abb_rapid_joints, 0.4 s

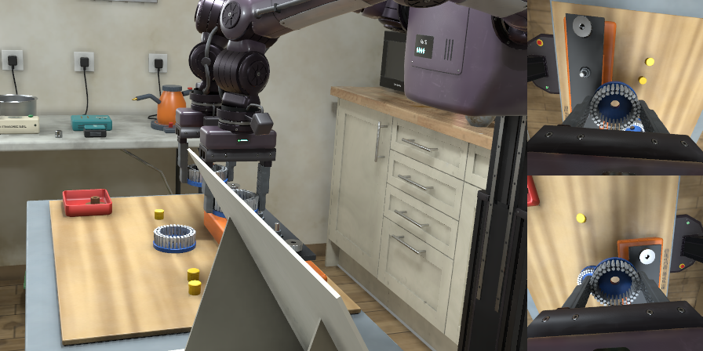R joints 104 23 -118 89 -68 13 66, 519 -113 126, 0 0 -100, -100 1 0, 75. L joints 101 17 -113 85 -71 11 67, 521 68 126, 1 0 -100, 100 -1 1, 75. Torso joints 788. Base. Camera 828 1040 435, -33 -91 -25, -94 33 5
T_ROB_R: MoveAbsJ [104.4,23.1,-118.0,88.9,-67.8,13.3,65.8], vmax, fine, tool0;
T_ROB_R: g_MoveTo 74.8;
T_ROB_L: MoveAbsJ [100.8,17.4,-112.9,84.7,-71.0,11.3,66.7], vmax, fine, tool0;
T_ROB_L: g_MoveTo 74.8;
Set_torso [787.6];
Set_base [0.0,0.0,0.0];

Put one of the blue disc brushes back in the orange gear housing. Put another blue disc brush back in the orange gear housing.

T_ROB_R: MoveAbsJ [104.7,22.2,-114.0,100.0,-69.6,10.1,77.3], vmax, fine, tool0;
T_ROB_R: g_MoveTo 64.9;
T_ROB_L: MoveAbsJ [103.7,28.9,-112.9,102.5,-71.7,8.0,72.0], vmax, fine, tool0;
T_ROB_L: g_MoveTo 65.2;
